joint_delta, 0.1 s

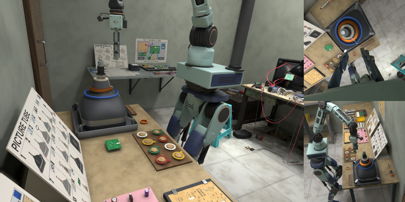R joints -22 24 -58 110 24 59 -24, 423 -181 358, -1 0 -100, -37 -93 0, 48. Torso joints 426. Base. Camera 720 796 480, -44 -83 -34, -89 45 6

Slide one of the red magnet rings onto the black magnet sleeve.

R499498500502500498500500 B450497501
